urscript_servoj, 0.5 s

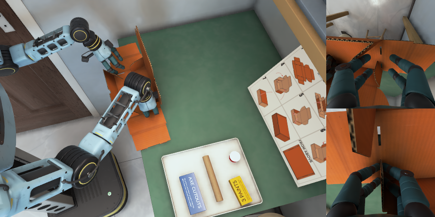R joints 31 -9 -38 62 8 -86 -44, 501 12 20, 13 2 -99, 14 99 4, 0, tips 18 -5 130, 19 7 130, -19 8 130, -19 -5 129. L joints -8 19 0 112 29 -79 -89, 446 249 56, 38 -22 -90, 14 97 -18, 39, tips 18 27 131, 19 -29 132, -19 -26 131, -19 26 132. Torso joints 763. Base. Camera 411 -405 901, 14 41 -90, 92 -40 -4
servoj([0.5433, -0.1622, -0.6608, 1.0812, 0.1458, -1.4925, -0.7655]) # right
rq_move(255) # right
set_thumb([0.018, -0.005, 0.130]) # right
set_index([0.019, 0.007, 0.130]) # right
set_middle([-0.019, 0.008, 0.130]) # right
set_ring([-0.019, -0.005, 0.129]) # right
servoj([-0.1384, 0.3293, 0.0030, 1.9589, 0.5131, -1.3841, -1.5457]) # left
rq_move(165) # left
set_thumb([0.018, 0.027, 0.131]) # left
set_index([0.019, -0.029, 0.132]) # left
set_middle([-0.019, -0.026, 0.131]) # left
set_ring([-0.019, 0.026, 0.132]) # left
set_torso([0.763])
set_base([0.000, 0.000, 0.0000])

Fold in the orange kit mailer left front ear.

servoj([0.5449, -0.1660, -0.6616, 1.0518, 0.1442, -1.4728, -0.7638]) # right
set_thumb([0.018, 0.015, 0.119]) # right
set_index([0.019, -0.022, 0.112]) # right
set_middle([-0.019, -0.020, 0.113]) # right
set_ring([-0.019, 0.021, 0.113]) # right
servoj([-0.2108, 0.3056, -0.0675, 2.0281, 0.3992, -1.3486, -1.5064]) # left
rq_move(162) # left
set_index([0.019, -0.030, 0.131]) # left
